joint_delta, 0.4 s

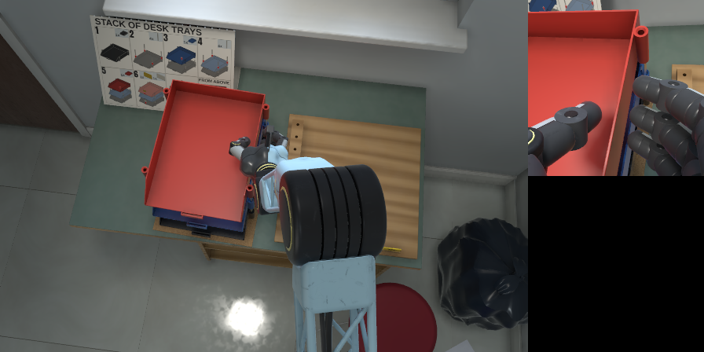R joints -15 52 6 112 -2 -30 103, 794 287 285, 66 30 -69, 19 -95 -24, 26, tips 0 -26 176, 30 24 178, 0 23 178, -30 24 178. Torso joints 752. Camera 283 157 1522, 33 7 -94, 21 -98 0

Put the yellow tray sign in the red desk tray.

R362445413512829507286501t500500500i500499500m500500500r500501500
